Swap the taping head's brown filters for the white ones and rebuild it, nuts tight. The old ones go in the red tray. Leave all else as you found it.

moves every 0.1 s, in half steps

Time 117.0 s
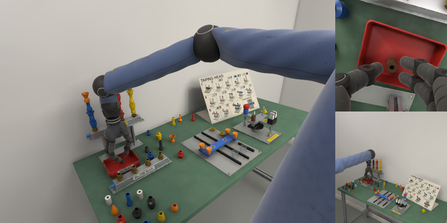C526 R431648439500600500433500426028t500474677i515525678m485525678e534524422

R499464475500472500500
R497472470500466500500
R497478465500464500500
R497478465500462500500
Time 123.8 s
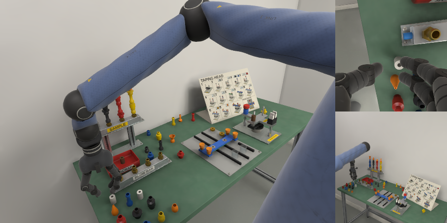C526 R429644382500600500590500544028t500474677i515525678m485525679e522506411

hold
R511510499
R521522500
R523534502
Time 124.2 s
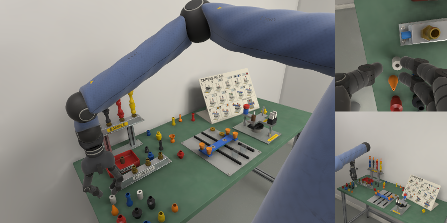C526 R431647382500600500590500544028t500474677i515525678m485524679e523507412

R516538504
R507534501
R503526497
R501514496
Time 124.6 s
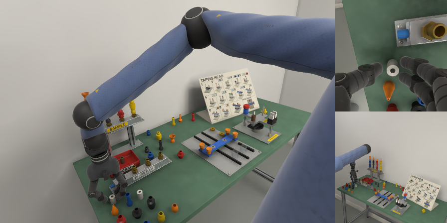C526 R433654382500600499590500544028t500474677i515525678m485524679e523512413

hold
hold
Rt500505500i500496500m500495500
Rt500506500i500495500m500494500
Rt500506500i500495500m500494500
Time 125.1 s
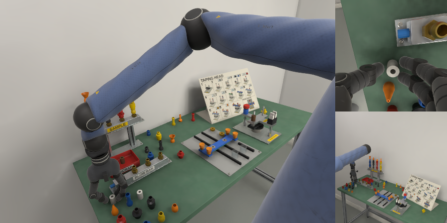C526 R433655382500600500590500544021t500478677i515522678m485521679e523513413

Rt500506500i500495500m500494500
Rt500506500i500495500m500494500
Rt500506500i500495500m500494500
Rt500500499i500495500m500498499
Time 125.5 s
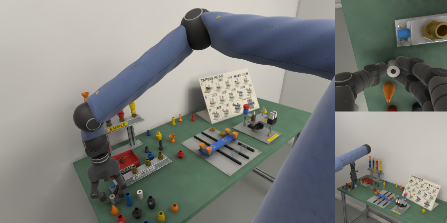C526 R433655382500600500590500544011t500483677i515517678m485517679e523513413

Ri500495500m500499499
Rt500505498i500498499m500495498
Rt500509497i500498498m500493498
R501494499t500510497
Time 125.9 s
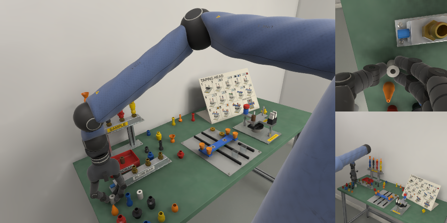C526 R433655382500600500590500544009t500483677i515515678m485516679e523513413

R501474499t500508498i500497499
R503452500501502499500i500496499
R512444505501506499500
R525450514500510500500i500495498m500492497
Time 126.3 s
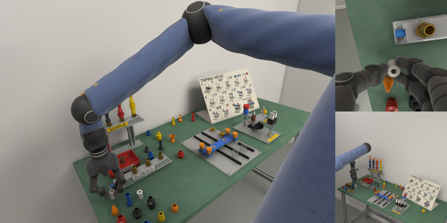C526 R434647383500600500591500542009t500485677i515516678m485516679e525507413

R549462529500512500500
R570474542500514500500t500507497
R584480550500516500500
R589482554499518499500t500508497i500495498m500492497e586482551
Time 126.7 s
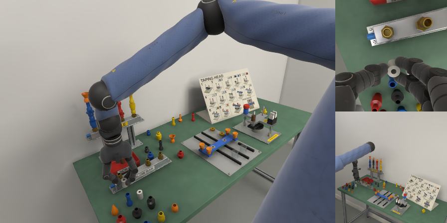C526 R447641391500600501594500533008t500485677i515515678m485516679e539503422

R592482554499520499500e589484548
R590482555499520499500m500491497e591486545
R593484555499520499500t500509497i500494498
R592484557501518499500
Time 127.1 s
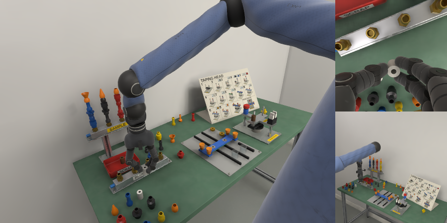C526 R464638402499600500598501520008t500485677i515515678m485516679e559499432

R590484555501518499500
R590482555500520497500
R590482555499520499500e596488525
R590482555499518499500
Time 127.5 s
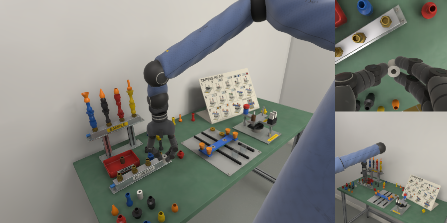C526 R487634416500600500600500504008t500485677i515515678m485516679e581496439

R590482555501518499500
R592484554501520499500
R590482555500520497500e597492510
R592482554499518499500e598492505
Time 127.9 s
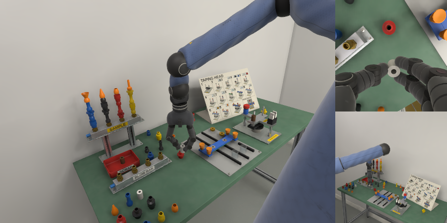C526 R507631429500600500600500490008t500485677i515515678m485516679e602494442

R589482554500518500500e596490501
R590482555501518499500
R590482555501520499500
R589482554499520499500
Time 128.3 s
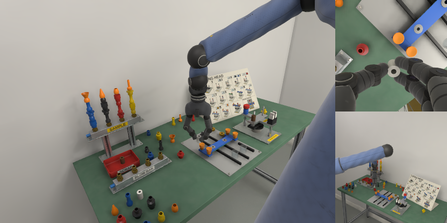C526 R526628441500600500597500477008t500485677i515515678m485516679e624492441

R590482555499518499500e591500489
R590482555501518499500e584494485
R592482554501520499500
R592482554501520499500
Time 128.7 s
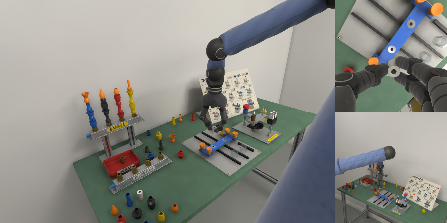C526 R546624453500600500593500463008t500485677i515515678m485516679e644491438

R590482555501518499500
R589482554501518499500e574502478
R589482554500520497500e568502478
R590482555500520497500e567504477
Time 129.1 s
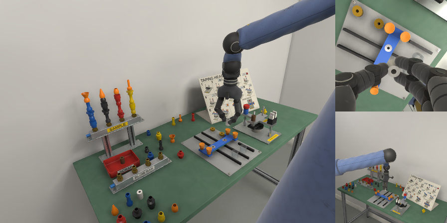C526 R566621465500600500587500450008t500485677i515515678m485516679e661491433

R590484555501518499500e565508476
R590482555501518499500e560508476
R590482555501520499500e553508478
R589482554501520499500e550508478
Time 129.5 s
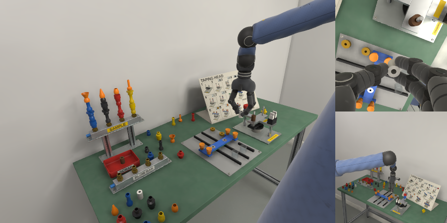C526 R586618478500600500579500438008t500485677i515515678m485516679e675492427

R590484555501518499500e546510479
R590486555501518499500e537512483
R590490555501520499500e533514484
R589494554501520499500e528514487
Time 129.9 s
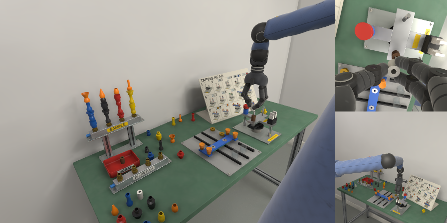C526 R606616490500600500569500428008t500485677i515515678m485516679e684494422

R583496549501518499500
R573496542501514499500
R555498531501512499500
R536500522501508499500t500508497i500495498
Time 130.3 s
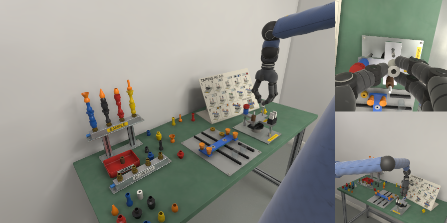C526 R622616500500600500561500420008t500485677i515515678m485516679e689497420

R517500511i500494498
Rt500506498i500496499m500493498
hold
hold
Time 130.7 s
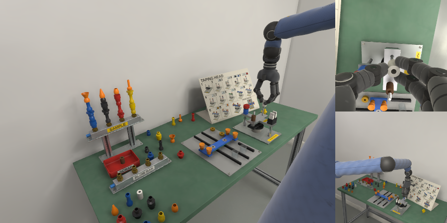C526 R624616502500600500560500420009t500485677i515516678m485516679e690497420

hold
hold
R497496497
hold
hold
R498496496
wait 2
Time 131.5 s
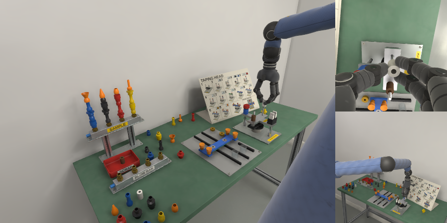C526 R624616502500600500560500420009t500485677i515516678m485516679e690497420

hold
R497496497500502500500
R497498497
R497502497
R500504497
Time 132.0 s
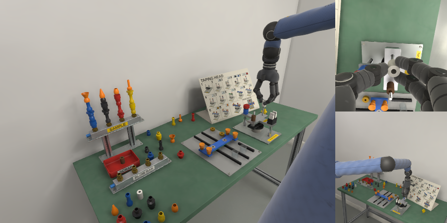C526 R624617502500600500559500419009t500485677i515516678m485516679e689497420

R500506497
R498506496
R498508496
R498506496
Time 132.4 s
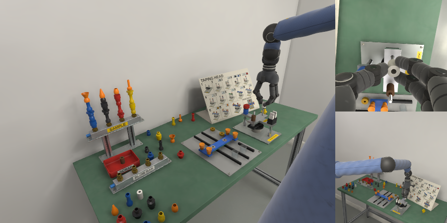C526 R624619502500600500559500419009t500485677i515516678m485516679e689498420

R500506497
R499506499
R499506499
R498506496e502520504
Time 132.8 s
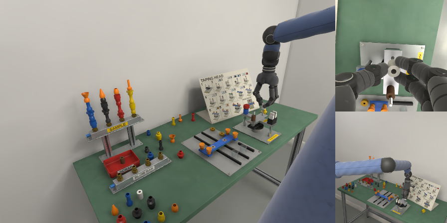C526 R624621502500600500559500419009t500485677i515516678m485516679e689499421

R498506496e503528506
R500508497
R499506499
R500508497
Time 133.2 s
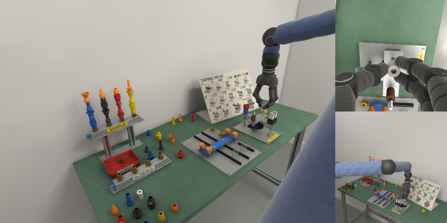C526 R624623502500600500559500419009t500485677i515516678m485516679e690503421

R498506496
R498506496
R500506497
R500506497
